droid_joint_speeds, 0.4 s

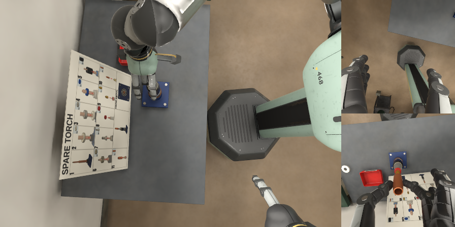R joints 129 13 -129 78 -71 43 67, 608 -136 307, -1 0 -100, 14 99 0, 19, tips 0 -19 145, 23 78 145, 0 17 147, -23 78 145. L joints 161 57 -125 138 -83 43 -107, 339 276 345, 0 0 -100, 0 -100 0, 126, tips 0 76 145, 23 -74 147, 0 -74 147, -23 -74 147. Torso joints 688. Base. Camera 556 78 880, -1 -14 -99, -100 9 0

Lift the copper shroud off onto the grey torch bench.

[0.23, -0.03, -0.10, -0.04, -0.10, 0.24, -0.14, 0.98, 0.000, 0.013, -0.005, 0.000, -0.003, 0.000, 0.000, -0.020, -0.010, 0.000, -0.003, 0.000, 0.00, -0.01, 0.00, -0.01, 0.00, 0.01, 0.00, 0.00, 0.000, 0.000, 0.000, 0.000, 0.000, 0.000, 0.000, 0.000, 0.000, 0.000, 0.000, 0.000, -0.003, 0.000, 0.000, 0.000]
